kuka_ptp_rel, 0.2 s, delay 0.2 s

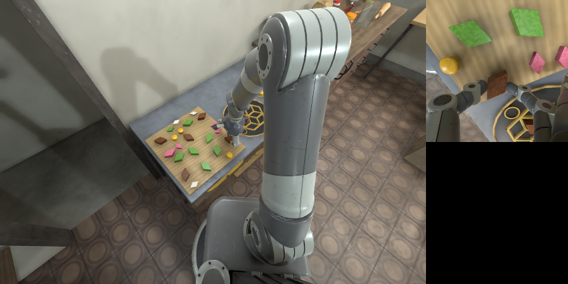R joints -16 27 -3 123 -4 32 -18, 507 103 48, 5 2 -100, 94 33 5, 32, tips 0 -29 176, 30 119 162, 0 26 178, -30 118 163. Torso joints 729. Camera 10 162 784, 53 4 -84, 7 -100 0

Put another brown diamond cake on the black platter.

PTP_REL {A1 0.23, A2 0.83, A3 -2.05, A4 -5.77, A5 -0.66, A6 6.08, A7 -0.53}
GRIP(16.5)
SET_index({index_x 0.0, index_y 0.1, index_z 1.2})
SET_ring({ring_x 0.0, ring_y -1.2, ring_z 0.6})
